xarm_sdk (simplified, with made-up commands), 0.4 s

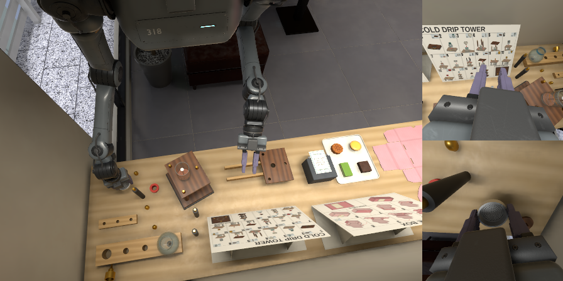R 259 -359 81, 0 0 -100, 26 -97 0, 57. L 358 167 357, 79 -18 -59, -26 -96 -5, 26. Base. Camera 604 -8 1164, -42 7 -90, 15 99 0
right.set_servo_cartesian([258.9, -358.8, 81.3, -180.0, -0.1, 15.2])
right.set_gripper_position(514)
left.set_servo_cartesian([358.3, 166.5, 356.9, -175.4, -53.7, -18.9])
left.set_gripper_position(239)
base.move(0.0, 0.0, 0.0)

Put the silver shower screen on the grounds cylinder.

right.set_servo_cartesian([247.4, -296.3, 155.7, -179.8, 0.0, 15.1])
right.set_gripper_position(411)
left.set_servo_cartesian([358.2, 166.5, 357.0, -175.4, -53.7, -18.9])
